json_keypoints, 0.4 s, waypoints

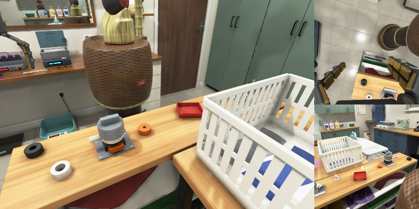R 97 -505 186, 0 0 -100, 0 100 0, 132. Camera 835 -527 391, -60 61 -52, 71 71 1
{"arm": {"points": [97.4, -505.4, 306.0, 97.3, -581.2, 185.9, 97.3, -429.2, 186.1]}}

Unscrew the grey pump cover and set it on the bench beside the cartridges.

{"arm": {"points": [109.7, -500.4, 306.5, 102.8, -558.6, 186.3, 116.2, -441.4, 186.7]}}
